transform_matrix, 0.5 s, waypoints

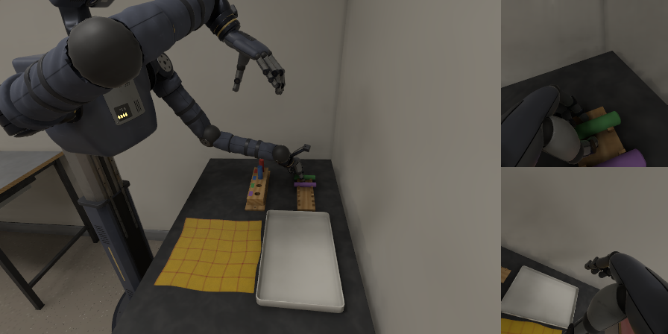R 506 53 524, 0 0 -100, 100 0 0, 96, tips 15 -12 123, 21 106 124, 4 106 125, -13 107 122, -28 104 102. L 578 439 25, 41 8 -91, 19 -98 0, 15, tips 15 -25 124, 16 -67 125, 6 -44 74, -10 -40 66, -21 -39 59. Camera 714 -588 685, -31 81 -50, 95 32 -7
right matrix: 0.000 1.000 -0.001 0.506 1.000 0.000 0.000 0.053 0.000 -0.001 -1.000 0.524; gripper: 0.096; thumb: 0.015 -0.012 0.123; index: 0.021 0.106 0.124; middle: 0.004 0.106 0.125; ring: -0.013 0.107 0.122; little: -0.028 0.104 0.102
left matrix: 0.890 0.187 0.415 0.578 0.171 -0.982 0.075 0.439 0.422 0.004 -0.907 0.025; gripper: 0.015; thumb: 0.015 -0.025 0.124; index: 0.016 -0.067 0.125; middle: 0.006 -0.044 0.074; ring: -0.010 -0.040 0.066; little: -0.021 -0.039 0.059

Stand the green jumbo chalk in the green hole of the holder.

right matrix: 0.000 1.000 0.000 0.506 1.000 0.000 -0.001 0.054 -0.001 0.000 -1.000 0.524
left matrix: 0.895 0.184 0.406 0.577 0.164 -0.983 0.085 0.440 0.414 -0.010 -0.910 0.025; gripper: 0.007; thumb: 0.015 -0.031 0.124; index: 0.015 -0.064 0.126
